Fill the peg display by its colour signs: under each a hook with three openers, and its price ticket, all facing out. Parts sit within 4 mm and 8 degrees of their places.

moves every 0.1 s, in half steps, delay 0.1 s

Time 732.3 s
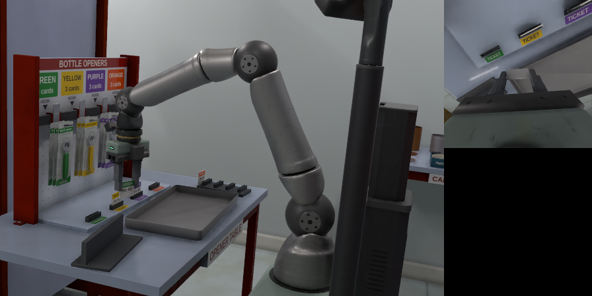C511 R443600600500600500563500577049e520509566

R432524460500460500500
R442528489499480502500
R454526506
R466520511
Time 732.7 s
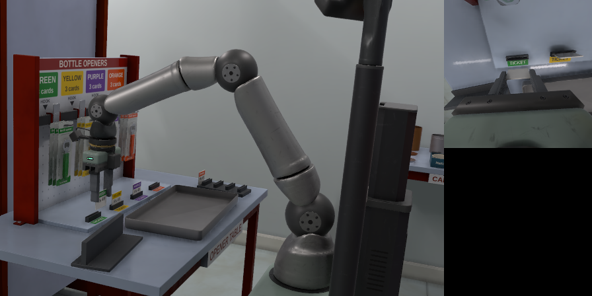C511 R427606590500600500533500594049e510515565

R478514508500500500500
R489506507
R497502503
hold
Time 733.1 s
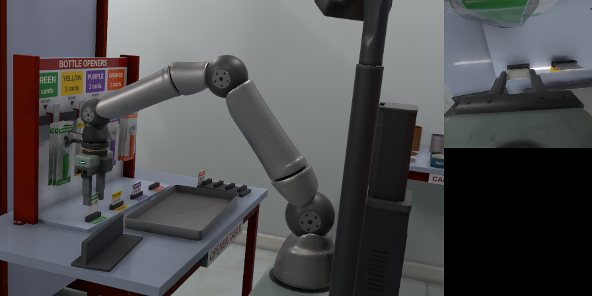C511 R423609592500600500533500594049e504519567

R500500500
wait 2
R501502498
R501506498502500501500
R501510498
R500512500
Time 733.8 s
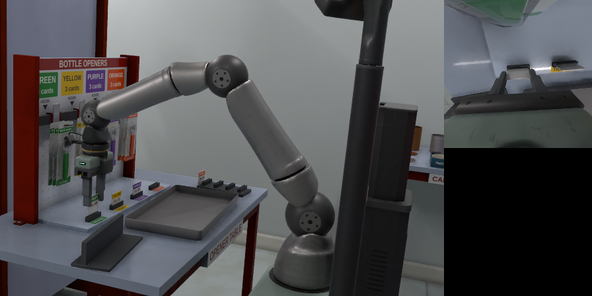C511 R423609592499600500533500594049e504518567

R500514500
R500514500
R500512500
R500512500
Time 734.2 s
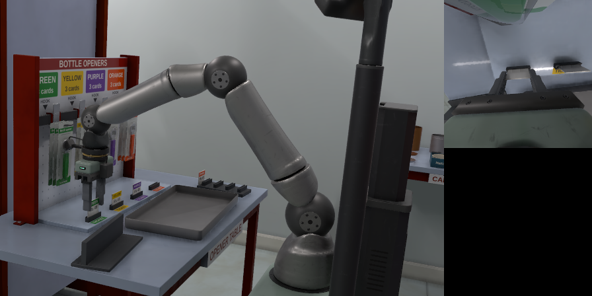C511 R423612592499600500533500594049e504519567

R500510500
R500506500
hold
R500502500
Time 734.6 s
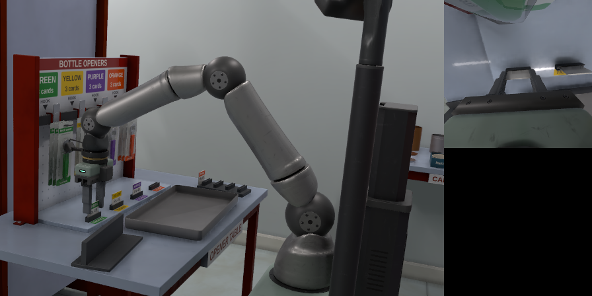C511 R423614592499600500533500594049e503519567

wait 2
R500502500500500500513
hold
R500500500
hold
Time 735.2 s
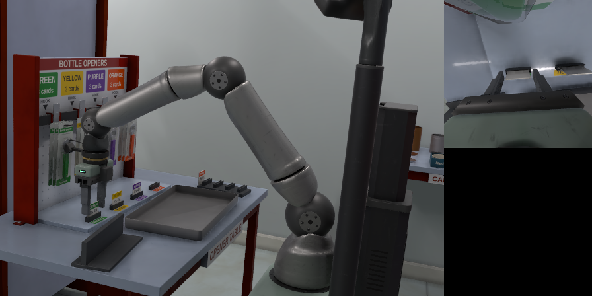C511 R423614592499600500533500594062e503520567

R503496500
R507494498
R521482494
R538466487
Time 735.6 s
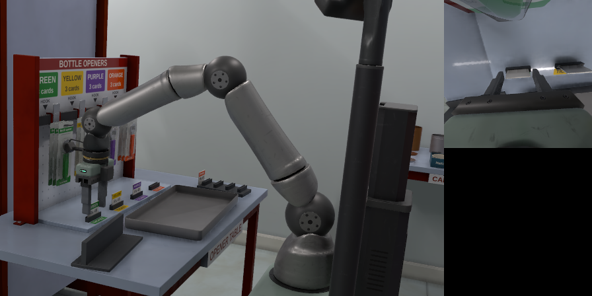C511 R424614591499600500533500594062e504519567

R553454486
R556454491
R557464515
R554478551498502499500
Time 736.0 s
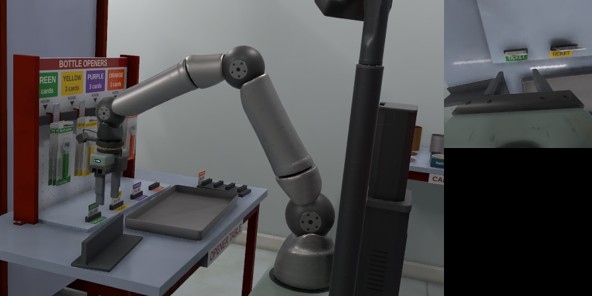C511 R434605589499600500533500594062e515512564

R552492583
R552498604500502500500
R554502615
R556502619
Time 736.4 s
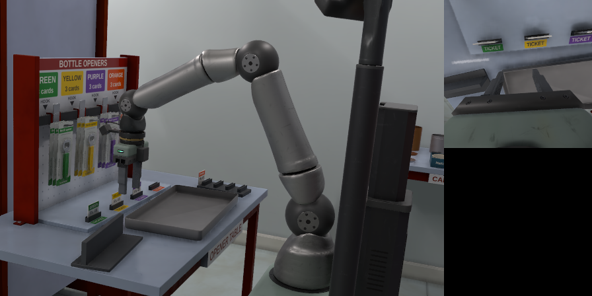C511 R446602605499600500534501594062e522509569

R554502618501502498500
R554502618e492510535
R554502618500502500500
R554502618500502500500
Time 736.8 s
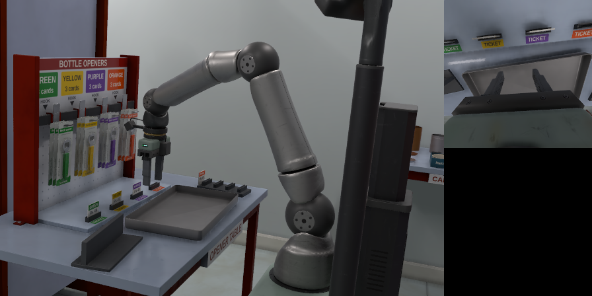C511 R458603632499600500535500594062e522510577

R554502618
R554502615
R555502616501502498500
R554502618
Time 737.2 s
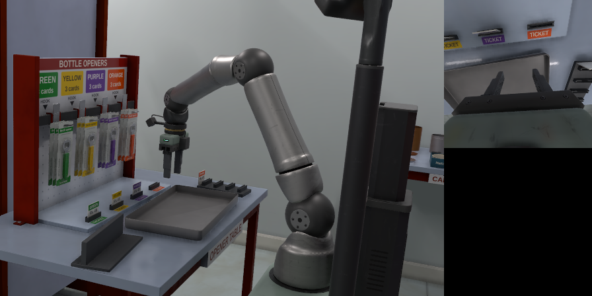C511 R470603658499600500536501593062e520514589

R554502618500502500500
R556502619
R550502610502502501500
R543502594
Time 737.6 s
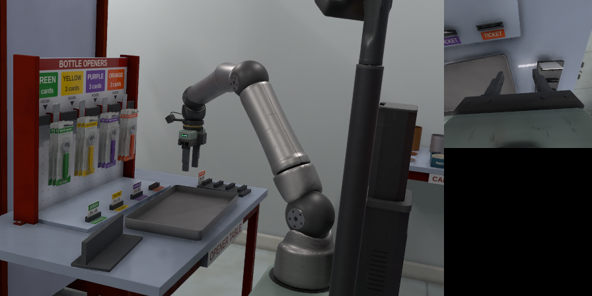C511 R483603684500600499537501593062e520523605

R533502568
R518502538
R506500515
R501500506
